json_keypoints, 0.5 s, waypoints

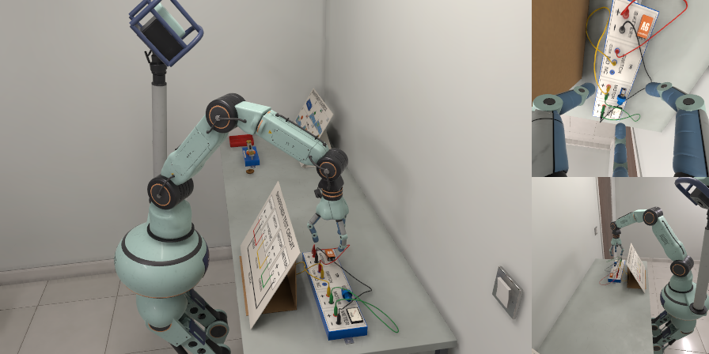R 465 -294 205, 2 -1 -100, 97 -25 2, 81, tips 0 -48 147, 42 24 146, -42 25 147. Base. Camera 150 -1453 1054, 9 88 -47, 99 -13 -4
{"arm": {"points": [463.1, -293.2, 324.8, 416.4, -281.6, 203.8, 514.5, -307.0, 205.9], "thumb": [0.0, -48.4, 146.6], "index": [42.3, 24.0, 146.5], "middle": [-42.4, 24.7, 146.7]}, "base": [0.0, 0.0, 0.000]}

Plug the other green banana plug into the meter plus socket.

{"arm": {"points": [483.3, -181.0, 347.5, 436.0, -163.5, 227.1, 532.5, -198.7, 228.0], "thumb": [0.0, -48.6, 146.6], "index": [42.7, 24.1, 146.5], "middle": [-43.0, 24.6, 146.3]}, "base": [0.3, 0.7, 0.000]}
